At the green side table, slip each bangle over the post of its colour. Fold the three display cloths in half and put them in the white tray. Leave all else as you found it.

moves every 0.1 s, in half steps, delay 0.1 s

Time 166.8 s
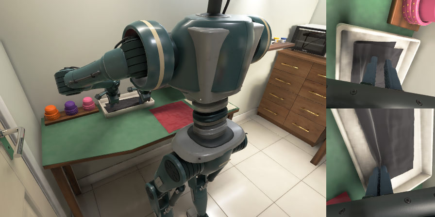C533 R469651500478589540456455578002e538556491 L426649484477589539456455578016e421568397

hold
L500500500
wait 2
L500504500
L498506499500502500500
L499510497
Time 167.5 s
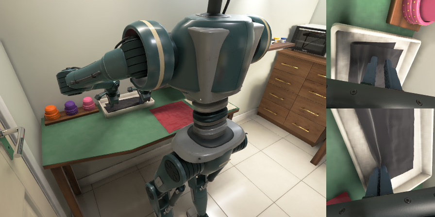C533 R469651500478589540456455578002e538556491 L426650484477589539456455577016e421569397

L499512497
L499512497
L498512499
L498510499
L501508498
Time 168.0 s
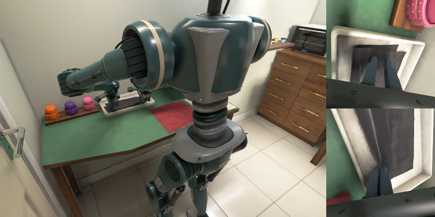C533 R469651500478589540456455578002e538556491 L425653484478589539456455578016e422570397

L501504498
hold
hold
L501502498501500498500
L502502494
L501500491
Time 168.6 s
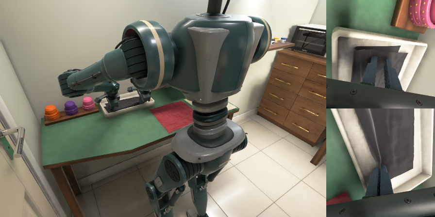C533 R469651500478589539456455578002e538556491 L426654483478589540456455578016e422571396

L501500488
L501500488
L499500490
L501500491
L500502493
